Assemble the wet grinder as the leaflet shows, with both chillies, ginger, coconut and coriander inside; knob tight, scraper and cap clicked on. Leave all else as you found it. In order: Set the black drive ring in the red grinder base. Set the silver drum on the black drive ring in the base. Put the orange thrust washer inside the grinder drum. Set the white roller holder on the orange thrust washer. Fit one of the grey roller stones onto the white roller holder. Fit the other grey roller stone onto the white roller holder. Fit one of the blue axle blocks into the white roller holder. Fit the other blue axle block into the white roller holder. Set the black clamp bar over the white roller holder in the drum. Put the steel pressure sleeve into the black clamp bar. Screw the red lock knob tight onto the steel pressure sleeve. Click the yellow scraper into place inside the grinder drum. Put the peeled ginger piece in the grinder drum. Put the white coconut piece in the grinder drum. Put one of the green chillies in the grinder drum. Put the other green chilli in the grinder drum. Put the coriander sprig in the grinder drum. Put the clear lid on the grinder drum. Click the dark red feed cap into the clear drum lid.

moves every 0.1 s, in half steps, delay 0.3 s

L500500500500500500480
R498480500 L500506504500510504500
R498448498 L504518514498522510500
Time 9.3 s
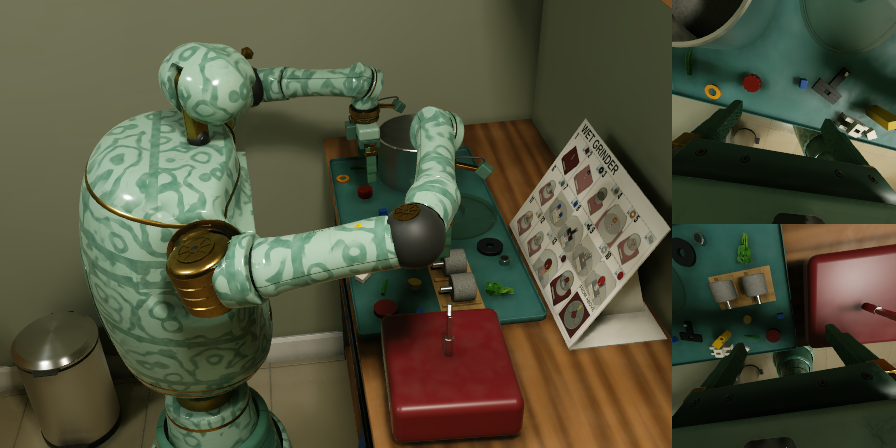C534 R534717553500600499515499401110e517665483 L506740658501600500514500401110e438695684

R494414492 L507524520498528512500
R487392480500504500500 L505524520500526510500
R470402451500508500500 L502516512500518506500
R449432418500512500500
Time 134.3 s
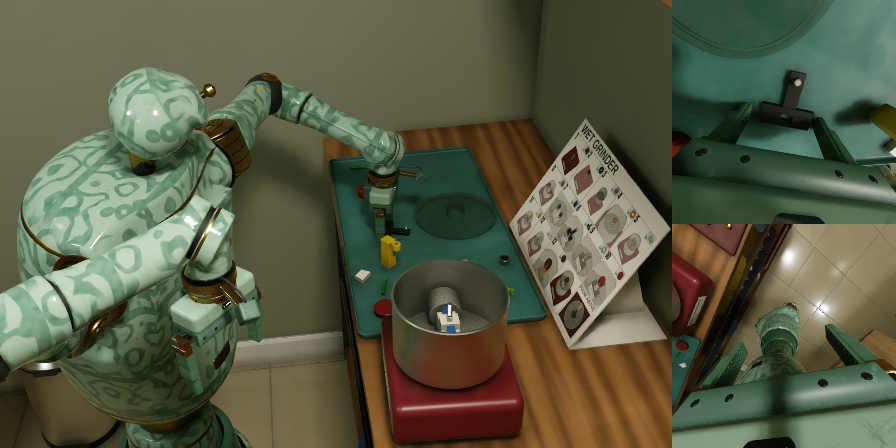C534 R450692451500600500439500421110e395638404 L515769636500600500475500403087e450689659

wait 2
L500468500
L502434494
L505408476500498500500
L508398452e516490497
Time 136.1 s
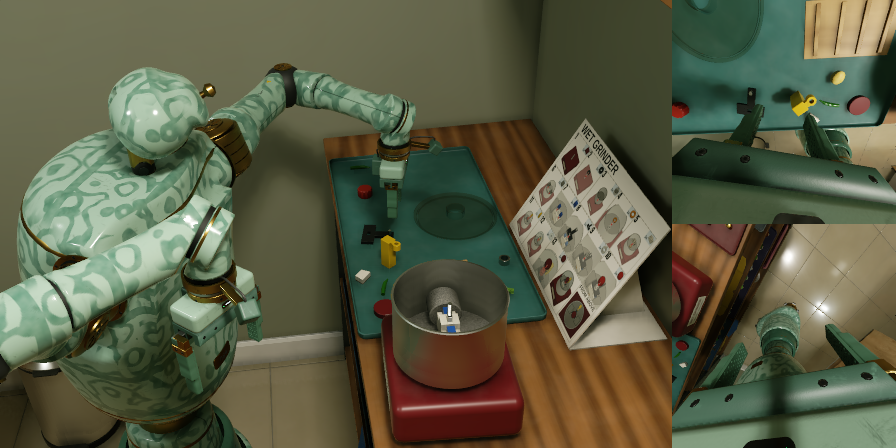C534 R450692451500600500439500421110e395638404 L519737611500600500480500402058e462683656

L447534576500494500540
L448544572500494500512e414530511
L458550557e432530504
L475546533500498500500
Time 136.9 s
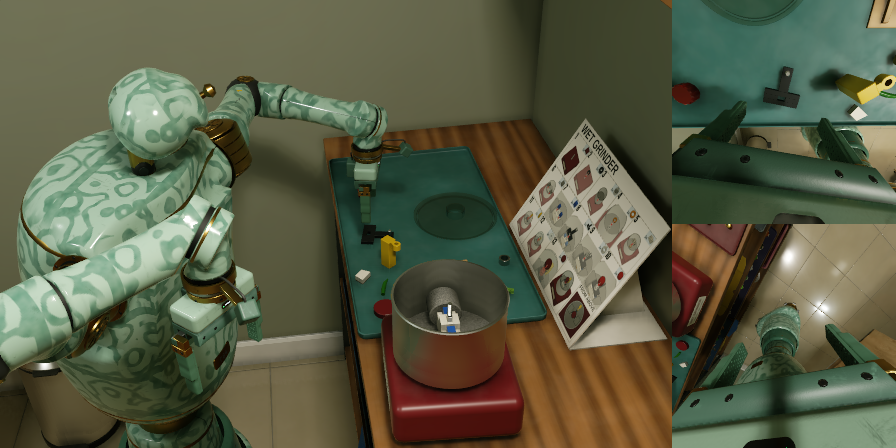C534 R450692451500600500439500421110e395638404 L506750631500600500484500401100e439691660

hold
L498526500500500500487
L498550500500502500486
L498560500e506512498
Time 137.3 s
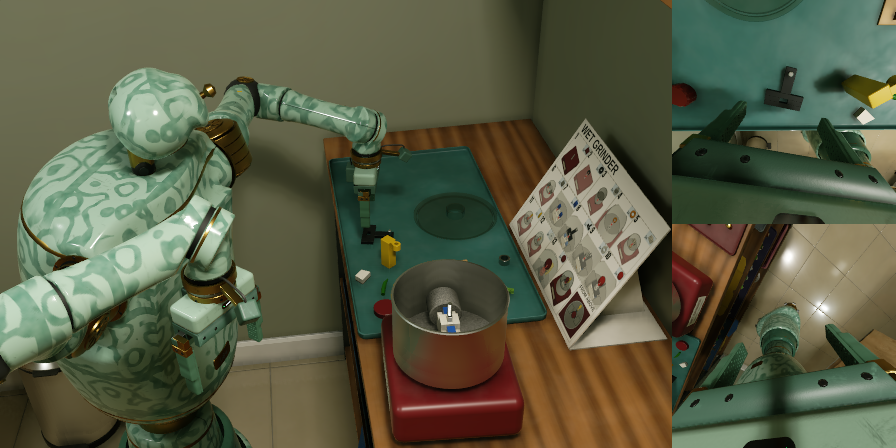C534 R450692451500600500439500421110e395638404 L505753632500600500485500401100e439691660

L500556500500500498500e504514498
L498544500e510504498
L498530500e508496500
hold
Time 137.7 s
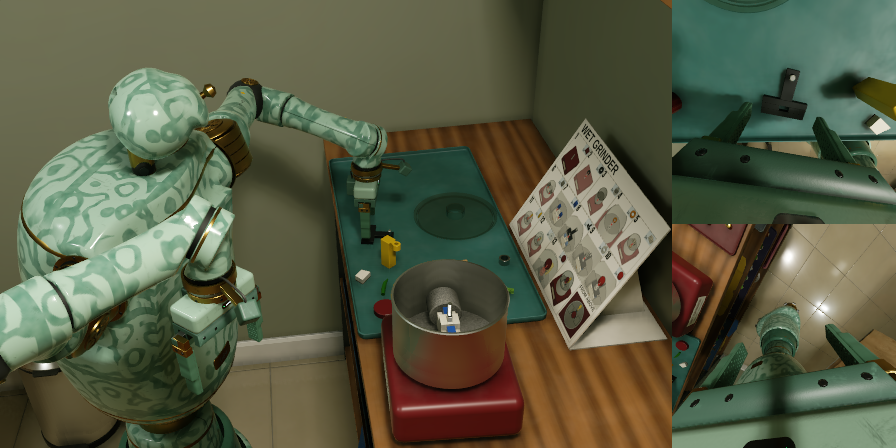C534 R450692451500600500439500421110e395638404 L505763632499600500484500401086e440692660

L500504500
hold
L498500500500500500472
hold
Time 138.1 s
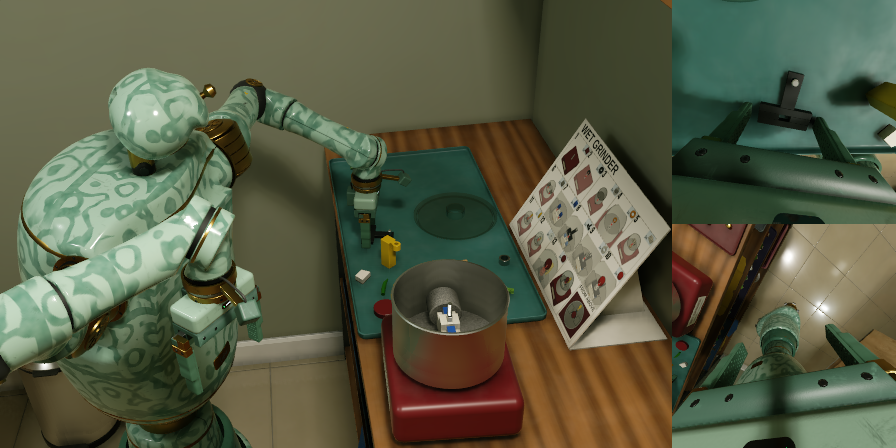C534 R450692451500600500439500421110e395638404 L505769632500600500484500401086e441693660

hold
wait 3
L502468498
L504434494
L507404480e500488502
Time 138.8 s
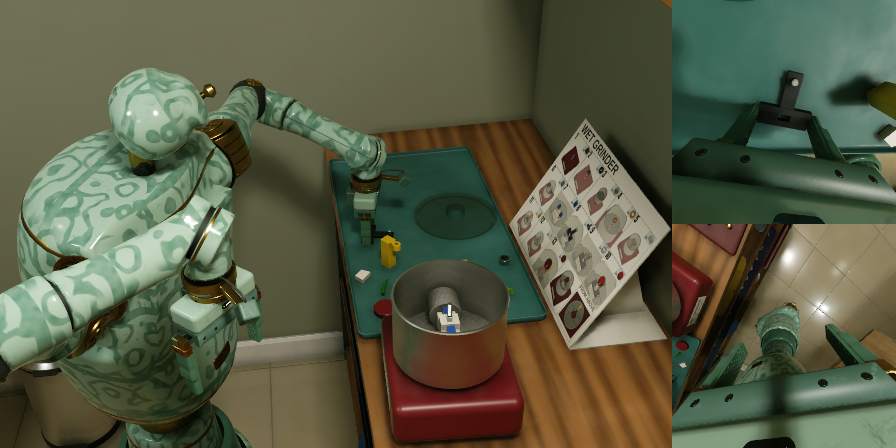C534 R450692451500600500439500421110e395638404 L505769632500600500484500401067e441693660

L515392461502498502500e524482501
L528400437502496502500e556472498
L539416413500496502500e584468491
L542430396500496500500e599468483
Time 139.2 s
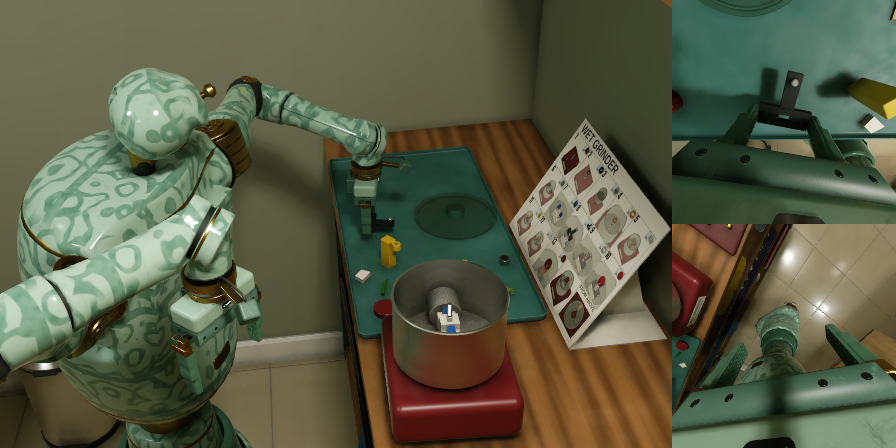C534 R450692451500600500439500421110e395638404 L506757630501600500484500401067e440691660

L542436392500496500500
L540440391500496500500
L540442389498496500500
L538442387498496500500
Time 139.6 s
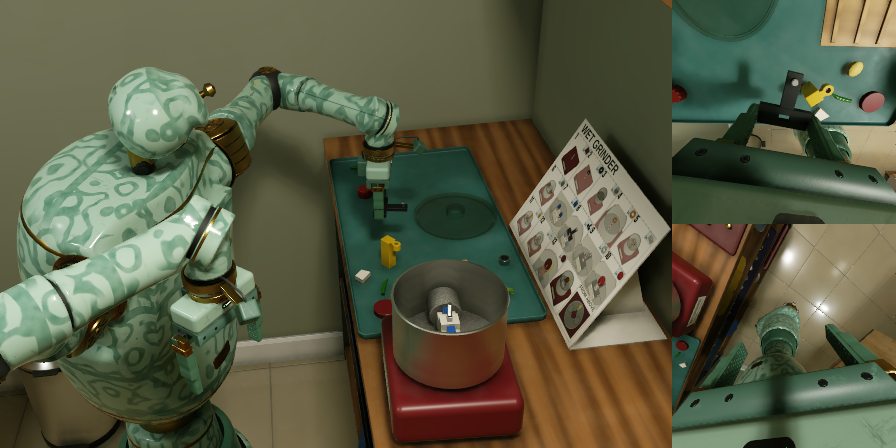C534 R450692451500600500439500421110e395638404 L513739613500600501487501401067e455685658

L538440389500496500500
Re500500500 L536440387500496500500e589448423
L534442387500496498500
L530442387498494498500
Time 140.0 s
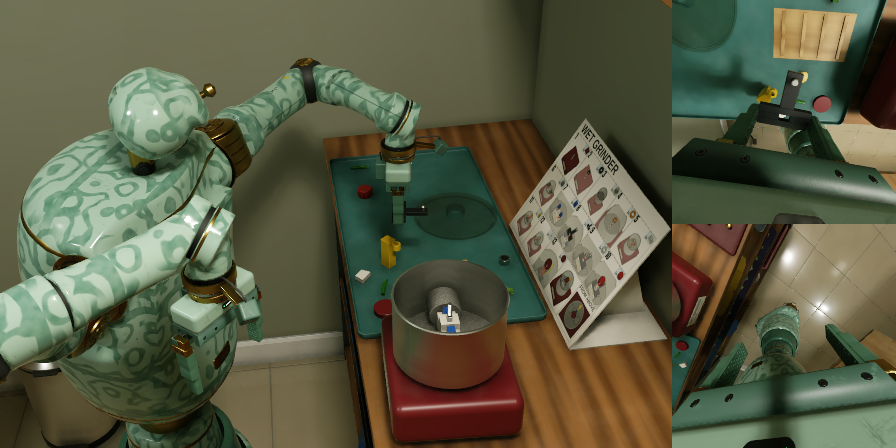C534 R450692451500600500439500421110e395638404 L521726590500600500491500400067e478677648

L530442387
L528450385498496498500
L528460381500496498500
L526478375500494498500
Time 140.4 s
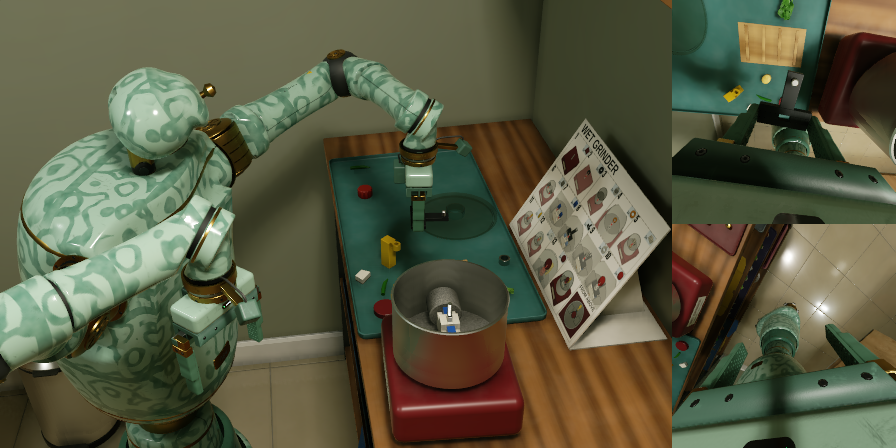C534 R450692451500600500439500421110e395637404 L528714565500600501494501400067e495666630

L524492373498494498500
L522500371498494498500
L520504375498496498500
L514518395498496498500
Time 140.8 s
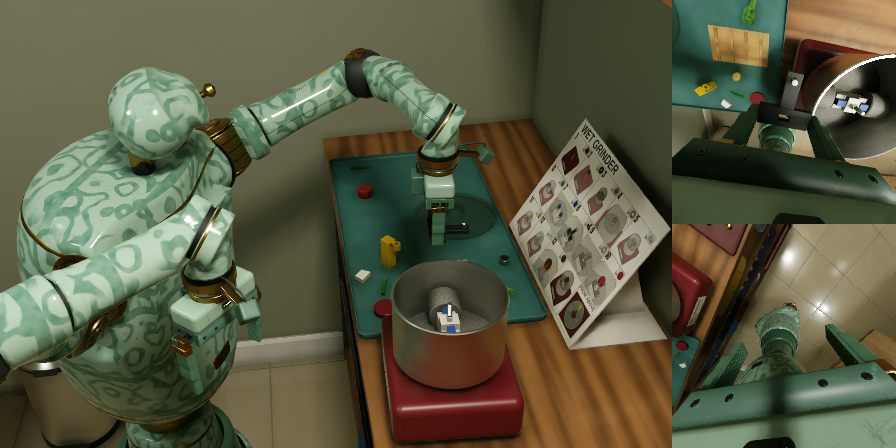C534 R450692451500600500439500421110e395637404 L533706540500600501498501400067e505657606

L509534426
L505542464
L504542490
L502528502
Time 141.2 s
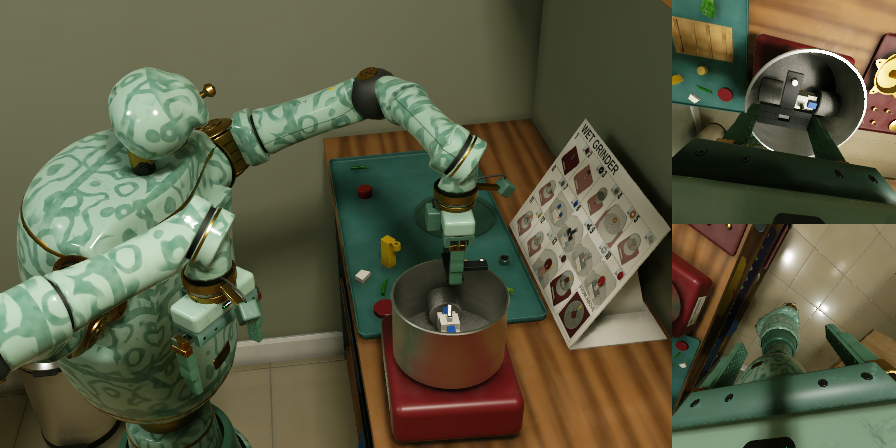C534 R450692451500600500439500421110e395637404 L536707514499600501501501400067e509657581

hold
hold
L500500502
hold
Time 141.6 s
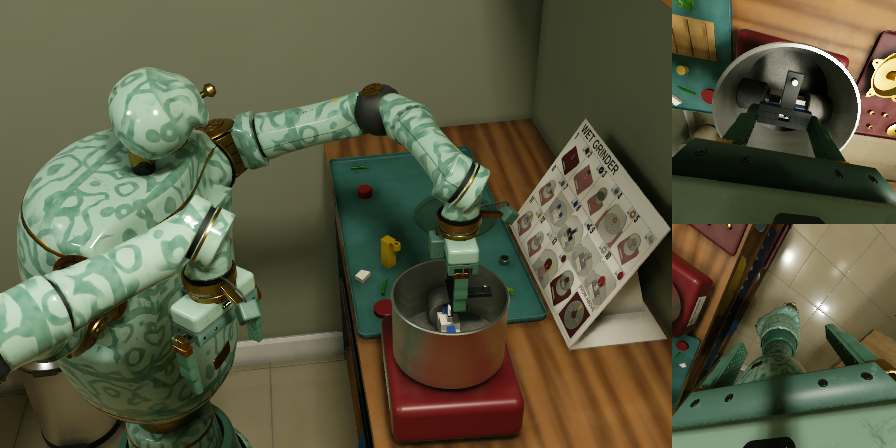C534 R450692451500600500439500421110e395638404 L537715509500600500502500400067e510661577

hold
hold
L494500498
L492502496500500502500
L490502494
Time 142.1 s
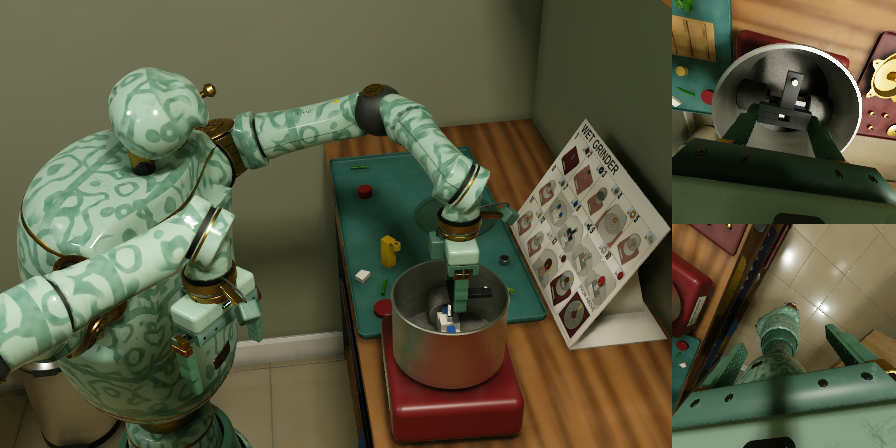C534 R450692451500600500439500421110e395638404 L537715509500600500501500400067e510661577

L490502494498498502500
L490504494
L492506496498500502500
L496508498
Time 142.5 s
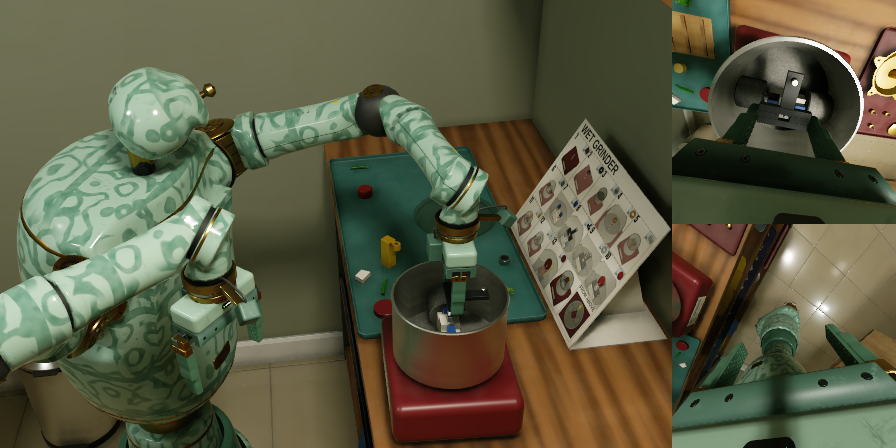C534 R450692451500600500439500421110e395638404 L535716508499600500502500400067e510661577

L498508500
L500508500
L500510500
L500510500
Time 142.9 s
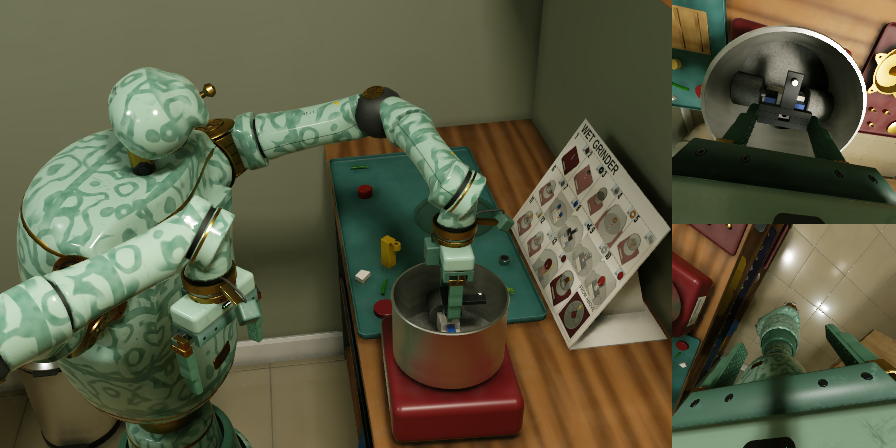C534 R450692451500600500439500421110e395638404 L534718507498600499502499400067e510662577

L500510500
L500510502
L500510502
L500510502
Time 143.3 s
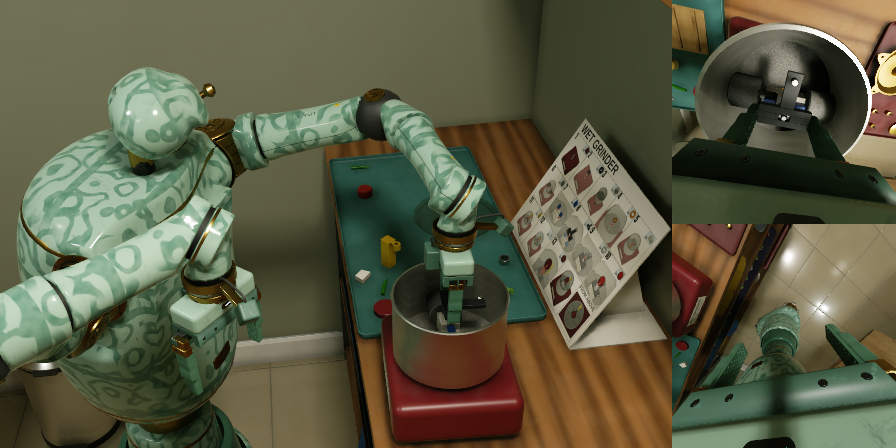C534 R450692451500600500439500421110e395638404 L534720507498600499502499400067e511664577

L500510500
L500510500
L500510500
L500512502
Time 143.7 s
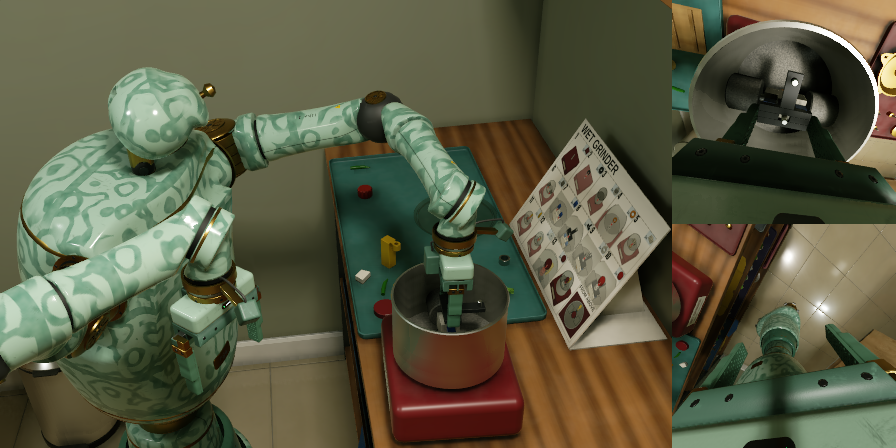C534 R450692451500600500439500421110e395638404 L534722507498600499502499400067e511665577

L500512502
L500510500
L500510500
L500510500
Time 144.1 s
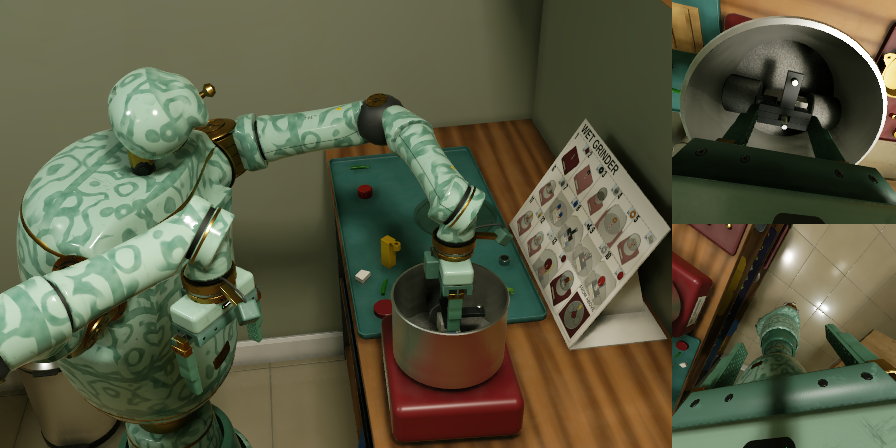C534 R450692451500600500439500421110e395638404 L534725507498600499502499400067e511666577

L500510502
hold
L500500500500500500500
hold
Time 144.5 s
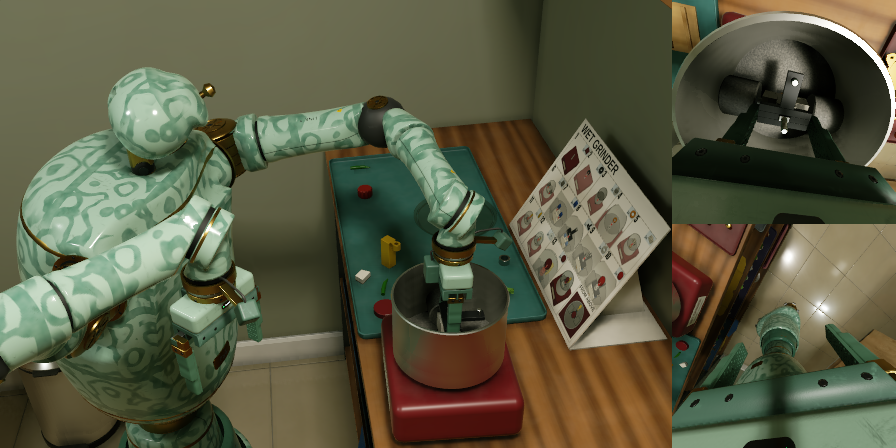C534 R450692451500600500439500421110e395638404 L534726507498600499502499400067e511667577

hold
hold
hold
hold
L500500502500500500510
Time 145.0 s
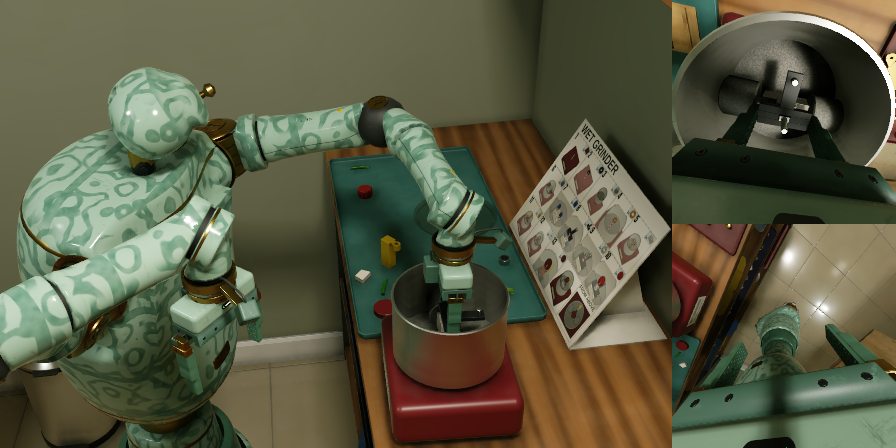C534 R450692451500600500439500421110e395638404 L534726507499600499502499400067e511667577

hold
hold
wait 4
L498478500
L500446500
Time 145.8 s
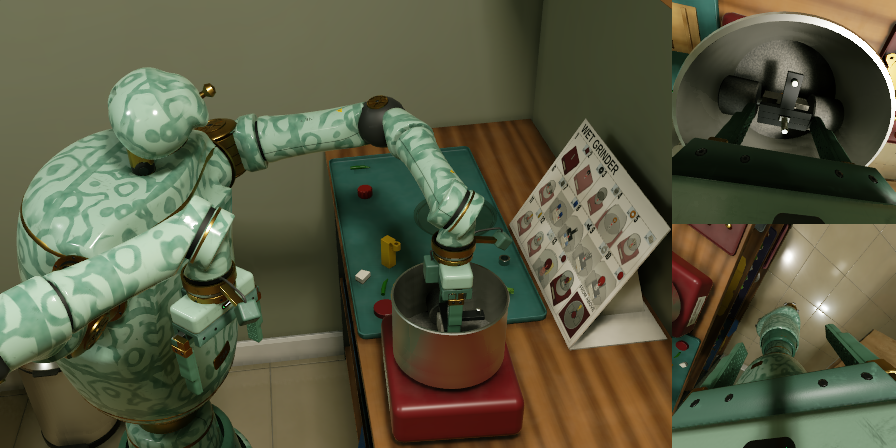C534 R450692451500600500439500421110e395638404 L534726507499600499502499400077e511667577

L502414506
L505396516
L522420551500504498500
L541464593502508496479
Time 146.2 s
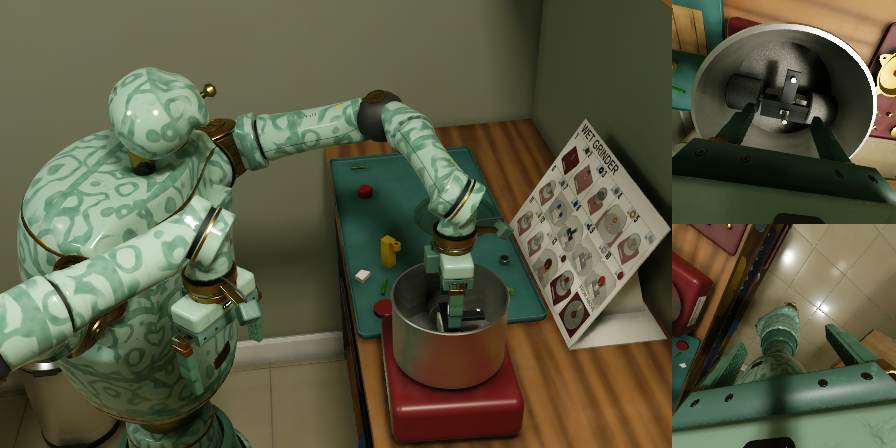C534 R450692451500600500439500421110e395638404 L535719507499600499502499400077e511664577

L552496618502510494500
L556502624500510492500
L554506622500508494500
L552512620502508494500
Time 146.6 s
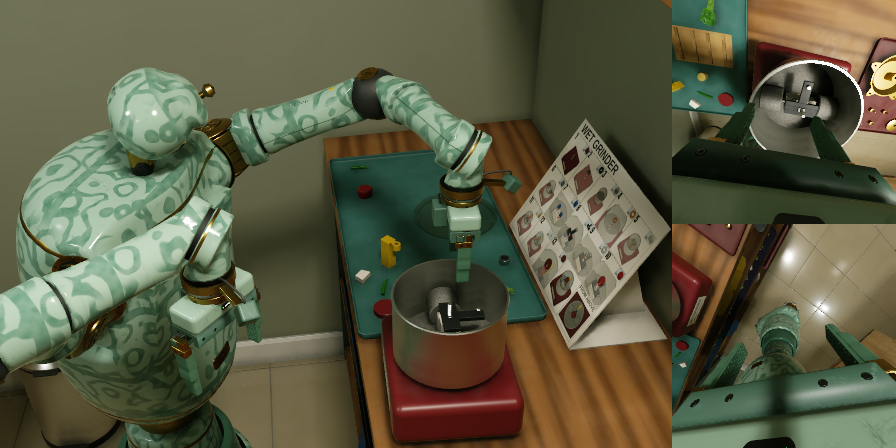C534 R450692451500600500439500421110e395638404 L541706521501600499498499400077e509657585

L550534612502508492500
L548560604500508492500
L546576600500508494500
L545578598502508494500
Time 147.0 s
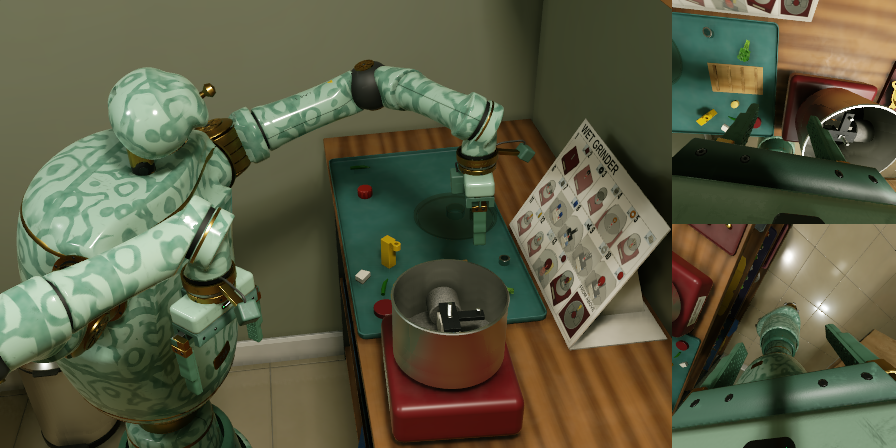C534 R450692451500600500439501421110e395638404 L553708546506600499492499400057e508661604

L543578599502508494500
L543578599500506492500
L545578598500506492500
L545578598500508492500
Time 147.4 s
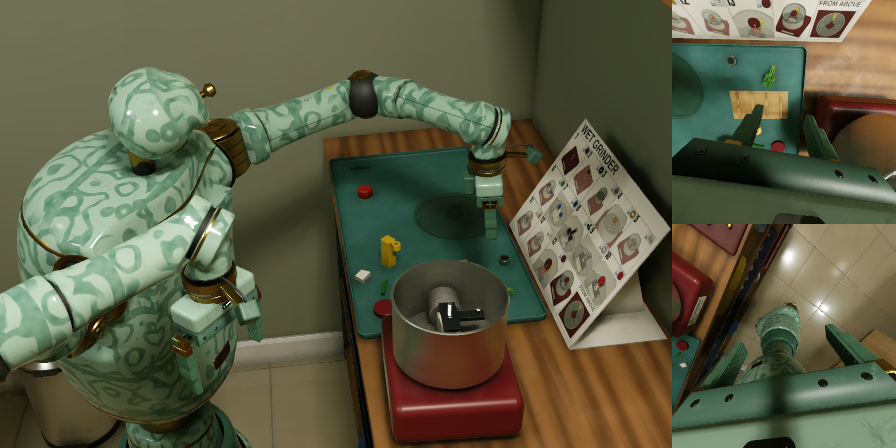C534 R450692451500600500439500421110e395638404 L563724567510600498485500401056e505672617

L543576593500508492500
L541570587500506492500
L530560565500504494500
L517550535
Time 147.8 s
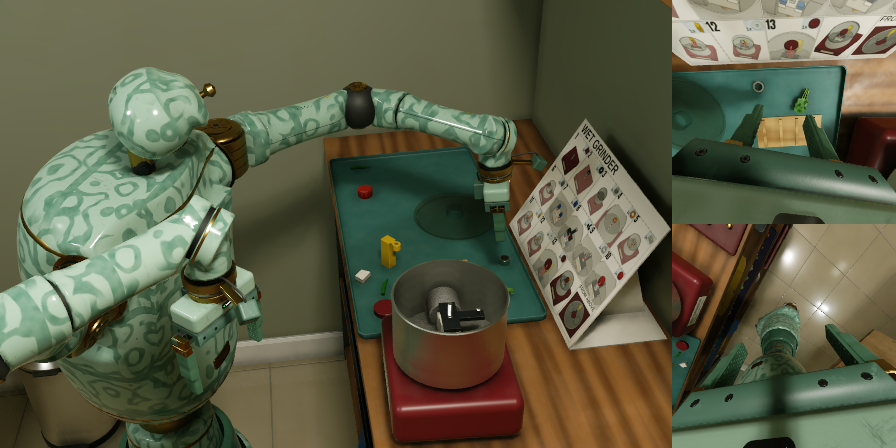C534 R450692451500600500439500421110e395638404 L573741588514599497480500402056e501682624

L508532512
L502512500500500498500
hold
hold
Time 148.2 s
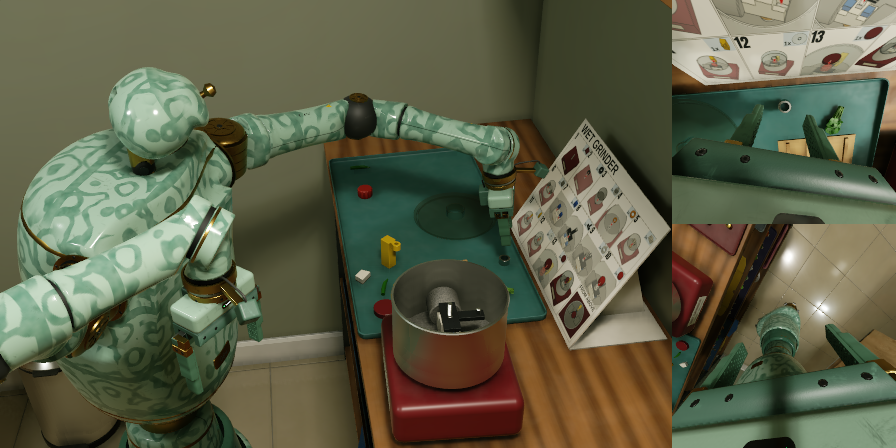C534 R450692451500600500439500421110e395638404 L578753600516599496477500403056e500688625

L496522496500500500487
L494544492500500500486
L494556494
L496552498
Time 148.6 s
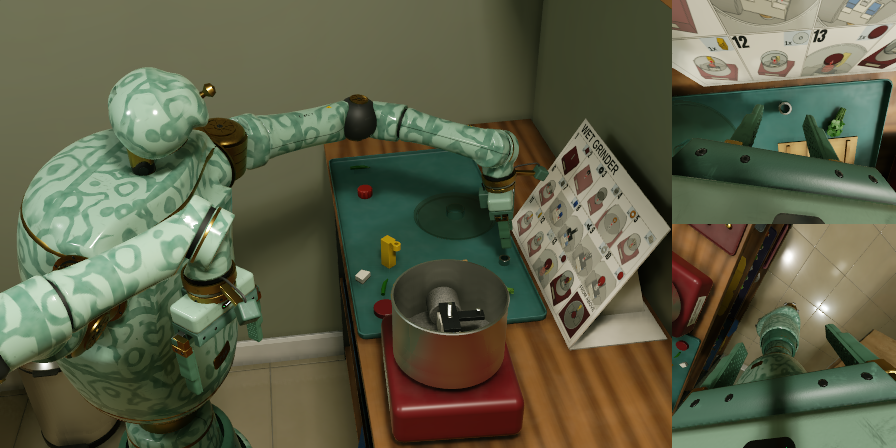C534 R450692451500600500439500421110e395638404 L578754600517598496477500403056e500689625

L496540500
L498526500
L500512498
hold
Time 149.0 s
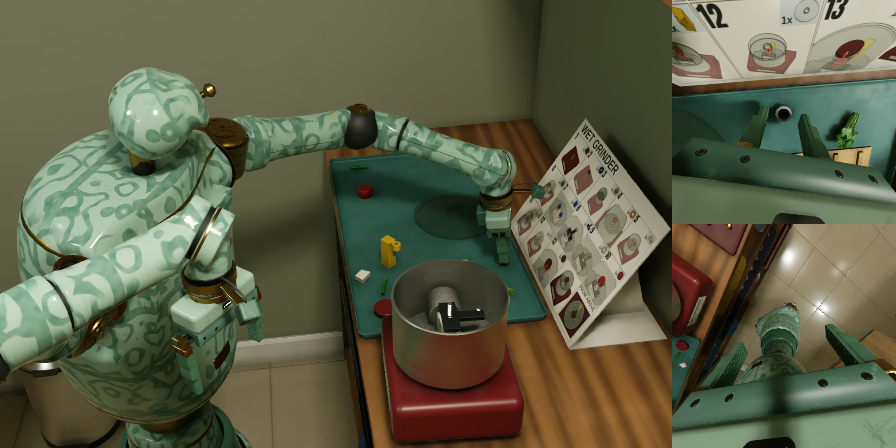C534 R450692451500600500439500421110e395638404 L577765599517599496477500403042e501693623

hold
L498498502500500500472
hold
L500500500
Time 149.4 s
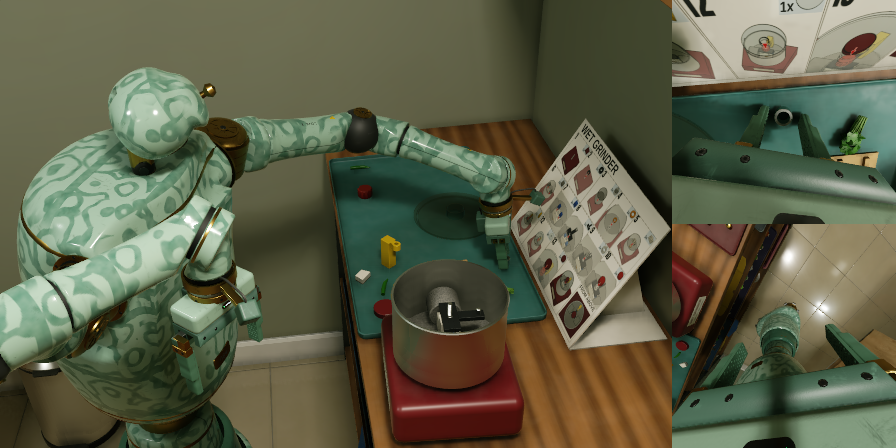C534 R450692451500600500439500421110e395638404 L577768598517599496477500403042e501695622

hold
hold
hold
L498470494500502500500e498480508
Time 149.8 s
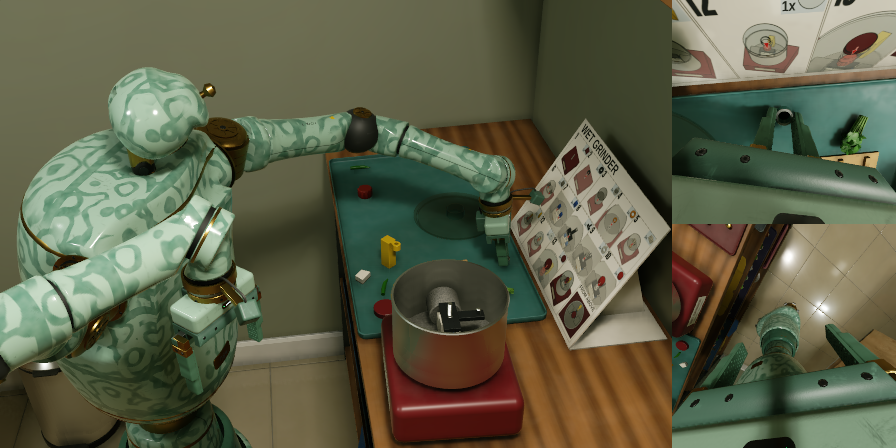C534 R450692451500600500439500421110e395638404 L577768599517599496477500403022e501695622

L493440484500504500500e495466516
L483418461500512500500
L472414435500520500500
L465414415500524502500
L463416407498526502500
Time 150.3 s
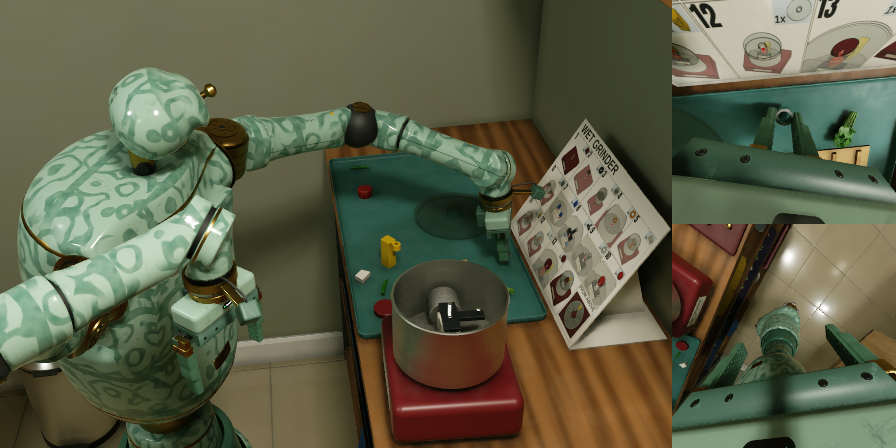C534 R450692451500600500439500421110e395638404 L577762597517598496476500403022e500692624

L461416405498528502500
L461416405500528502500
L461416405500528502500
L461418405500528502500
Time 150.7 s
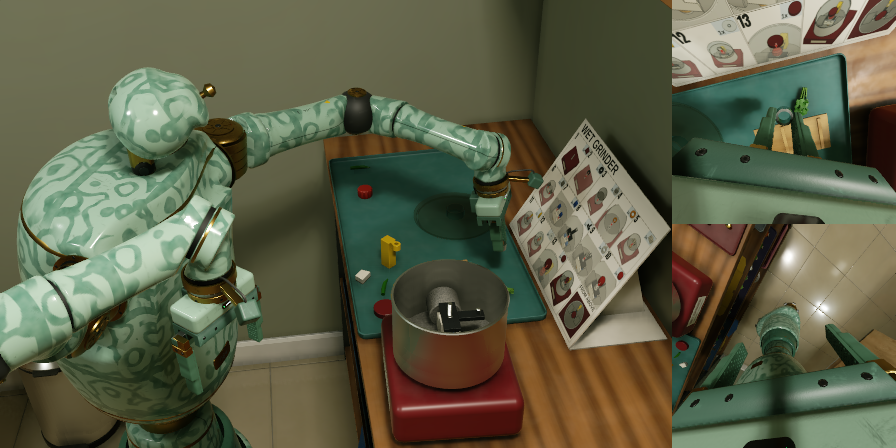C534 R450692451500600500439500421110e395638404 L570744581517598493461500408022e500685625

L459418403500528502500e521456457
L459416405500528500500
L459416405500528500500
L459422405500528502500
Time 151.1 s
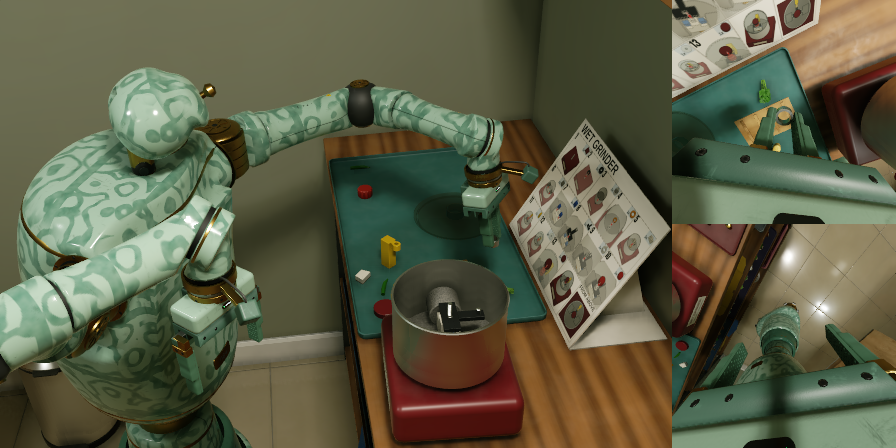C534 R450692451500600500439500421110e395638404 L562727562515598490443500418022e503678620

L454446398500530502500
L450472388498534500500
L446490384498536500500
L446500386500534500500
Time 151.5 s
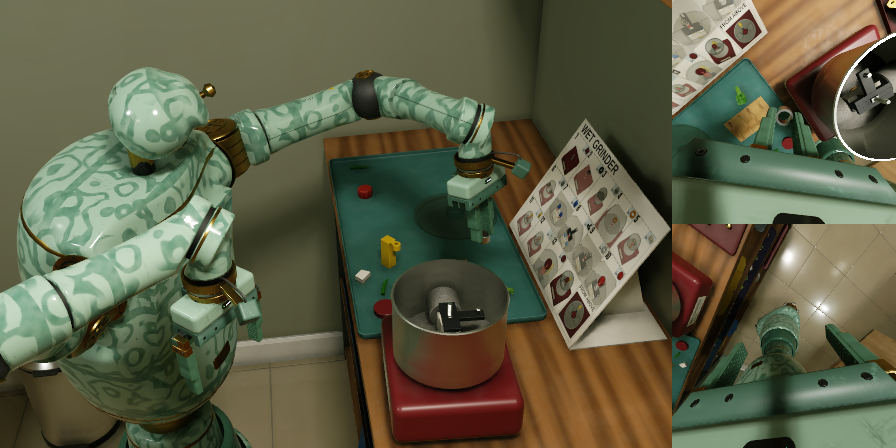C534 R450692451500600500439500421110e395638404 L553710542512599488427501431022e507669609

L450514398500530500500
L459528415498526500500
L476538449498516500500
L491540480
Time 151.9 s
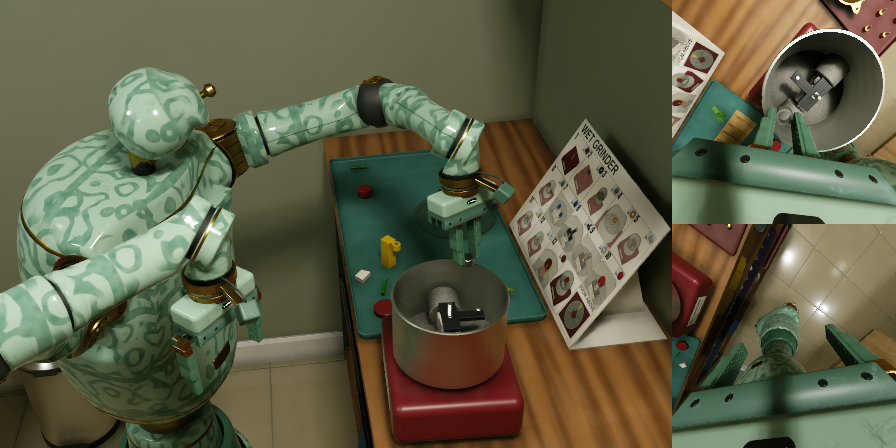C534 R450692451500600500439500421110e395638404 L542706518508599486413500451022e511666593

L498524498498502500500
L498508502
hold
hold
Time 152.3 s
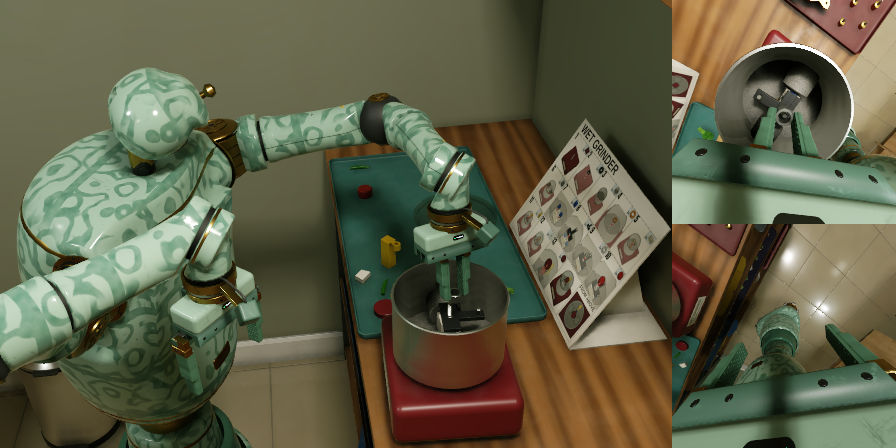C534 R450692451500600500439500421110e395638404 L536714506506599484407500463022e512670584

hold
hold
L494512506502500500500
L488524510504500500500
L490530508
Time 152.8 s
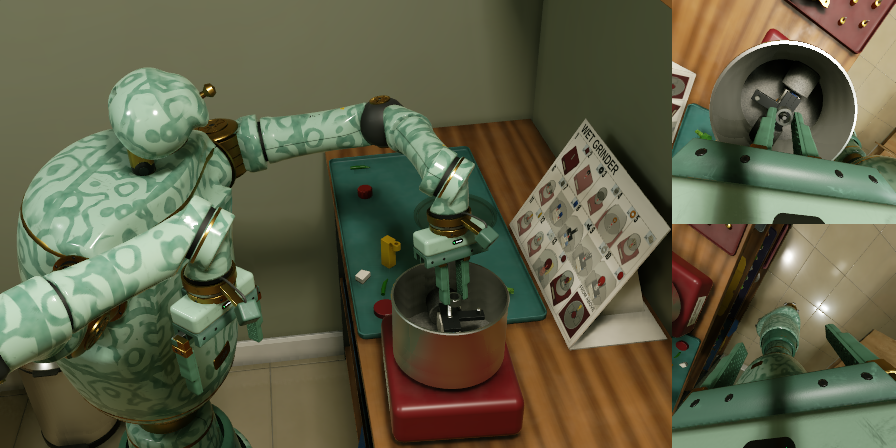C534 R450692451500600500439500421110e395638404 L536715506506598484407500463022e512671584

L496530502
L498526500
L498520500
hold
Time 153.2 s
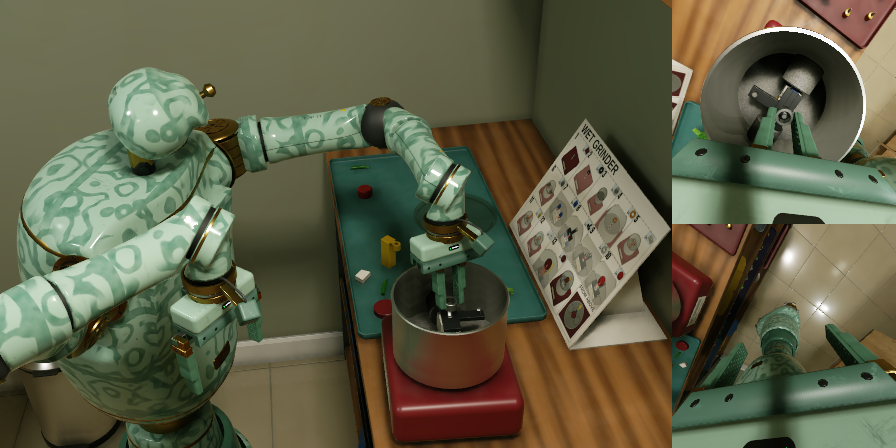C534 R450692451500600500439500421110e395638404 L534719507506599485407500463022e512673585

hold
hold
L500500500500500500500
hold
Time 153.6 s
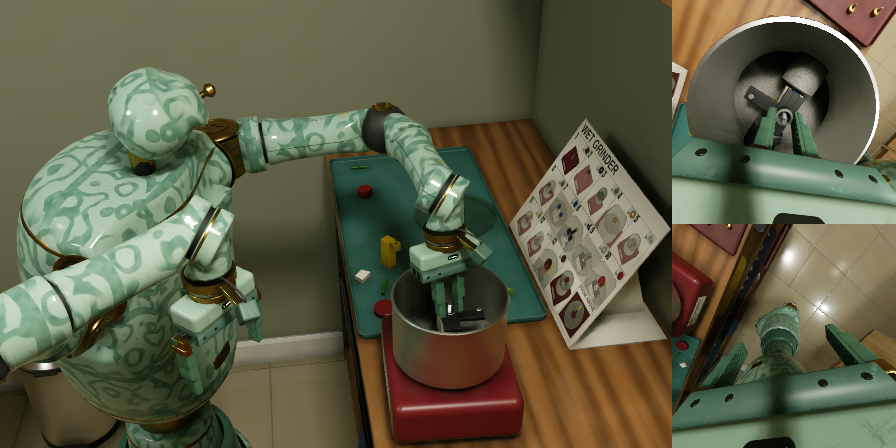C534 R450692451500600500439500421110e395638404 L534723507506599485407500463022e513675586

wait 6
L500500500500500500510
hold
hold
L498480500
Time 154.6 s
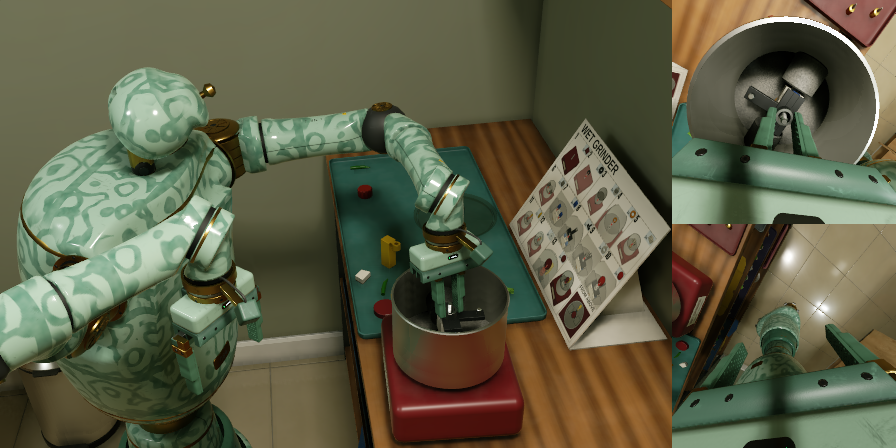C534 R450692451500600500439500421110e395638404 L534723507506599485407500463022e513675586

L498450502500500502500
L499426516502496502500
L495418536502490500500
L491438572502478500500
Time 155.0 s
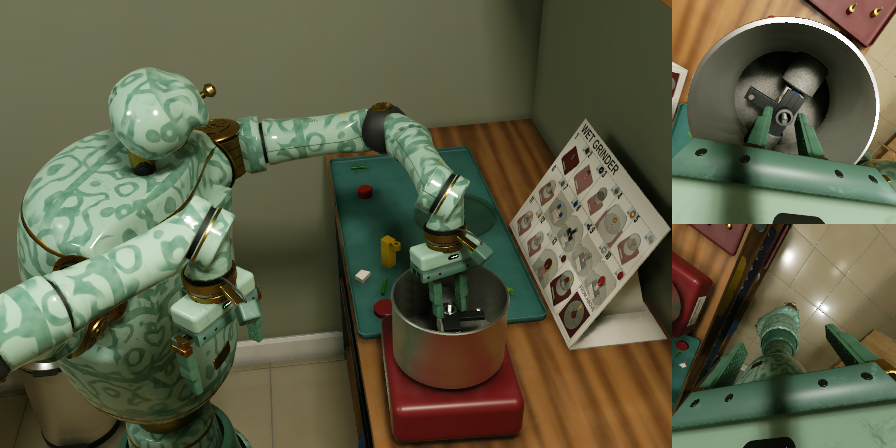C534 R450692451500600500439500421110e395638404 L534722507506599485407500463032e513675586

L486472609502468502536
L483494631502462504500
L481500639504460504500
L479506637504460504500
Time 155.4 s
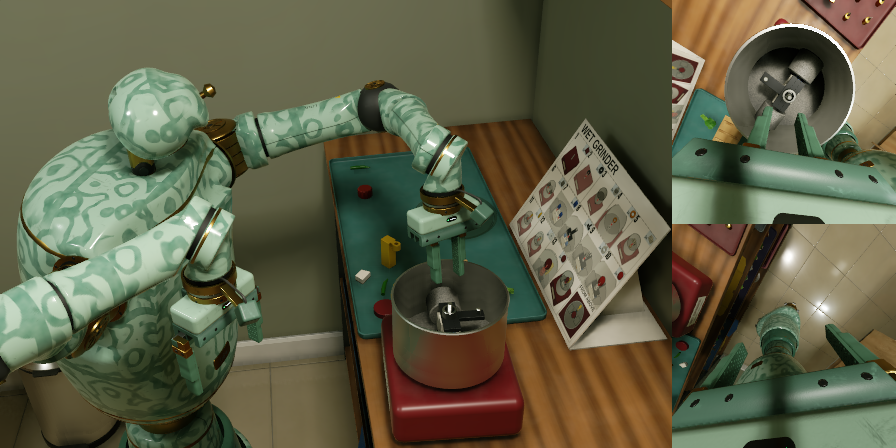C534 R450692451500600500439500421110e395638404 L534707515507599487410501456032e511665592

L477516633504462504500
L475530631504462506500
L477538631504462506500
L476542629504462504500
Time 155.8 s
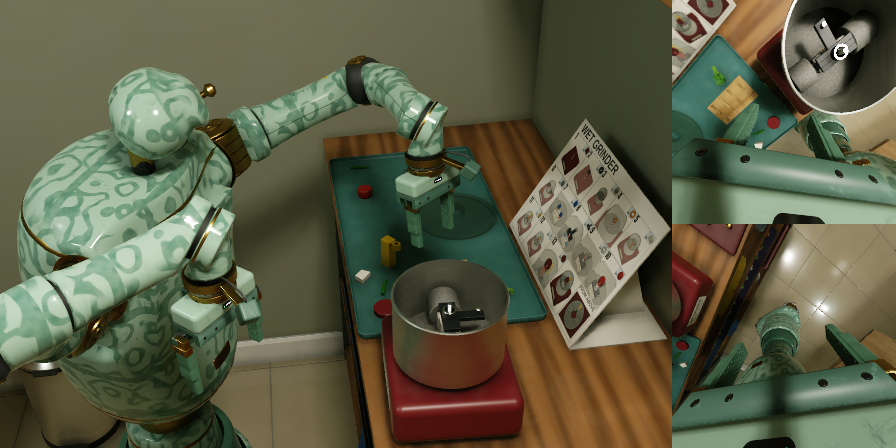C534 R450692451500600500439500421110e395638404 L531706543509599490426500433068e503664617

L474542629504462504500
L472542627502462504500
L472544627502462504500
L472544627502462506500
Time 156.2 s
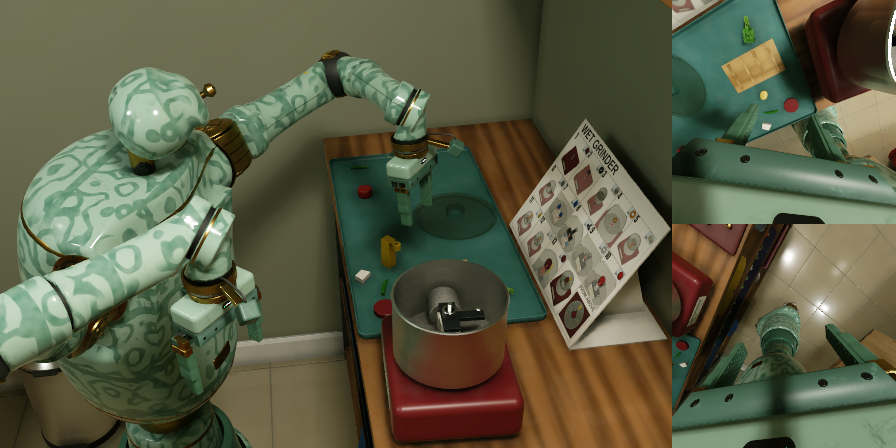C534 R450692451500600500439500421110e395638404 L526713570509599494447500415068e489670638

L472544627502462506500
L470542627502460504500
L470542629502460504500
L470542629502460504500e411532519
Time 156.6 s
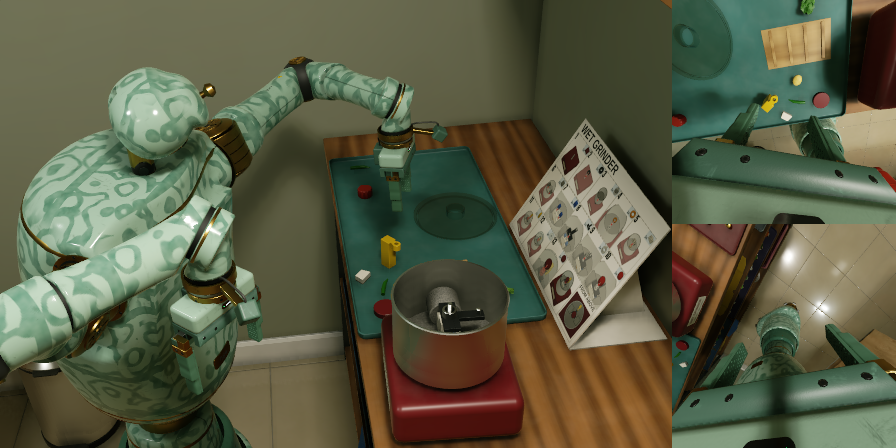C534 R450692451500600500439500421110e395638404 L521722597507600497473499404068e470679653

L470544627502460504500e420530511
L470544625502460504500e428528507
L470542627502460504500e440524502
L468542627502460504500e448524500
